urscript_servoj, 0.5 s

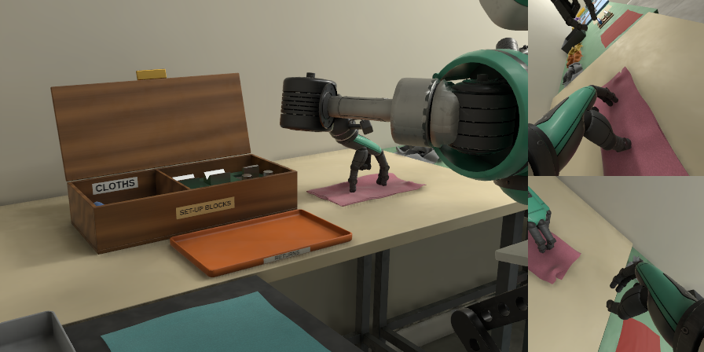R joints 94 77 -74 128 66 -75 53, 485 -249 132, 0 1 -100, 100 0 0, 22, tips 15 28 124, 23 66 125, 6 65 125, -10 40 66, -22 39 60. L joints 100 30 -101 80 122 -51 -52, 546 2 18, 1 -2 -100, -2 100 -2, 78, tips 15 0 124, 23 -93 125, 6 -93 125, -10 -41 66, -21 -39 60. Torso joints 202. Base. Camera -514 946 434, 82 -50 -27, -52 -85 -1
servoj([1.6368, 1.3437, -1.2877, 2.2325, 1.1583, -1.3096, 0.9193]) # right
rq_move(195) # right
set_thumb([0.015, 0.028, 0.124]) # right
set_index([0.023, 0.066, 0.125]) # right
set_middle([0.006, 0.065, 0.125]) # right
set_ring([-0.010, 0.040, 0.066]) # right
set_little([-0.022, 0.039, 0.060]) # right
servoj([1.7516, 0.5170, -1.7677, 1.3980, 2.1212, -0.8930, -0.9011]) # left
rq_move(48) # left
set_thumb([0.015, 0.000, 0.124]) # left
set_index([0.023, -0.093, 0.125]) # left
set_middle([0.006, -0.093, 0.125]) # left
set_ring([-0.010, -0.041, 0.066]) # left
set_little([-0.021, -0.039, 0.060]) # left
set_torso([0.202])
set_base([0.000, 0.000, 0.0000])

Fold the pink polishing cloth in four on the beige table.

servoj([1.6366, 1.3412, -1.2882, 2.2297, 1.1579, -1.3098, 0.9186]) # right
rq_move(196) # right
set_ring([-0.010, 0.041, 0.065]) # right
set_little([-0.021, 0.039, 0.059]) # right
servoj([1.7372, 0.5148, -1.7673, 1.3908, 2.1161, -0.8872, -0.9098]) # left
rq_move(71) # left
set_thumb([0.015, -0.005, 0.124]) # left
set_index([0.023, -0.089, 0.125]) # left
set_middle([0.006, -0.089, 0.125]) # left
set_little([-0.021, -0.040, 0.059]) # left
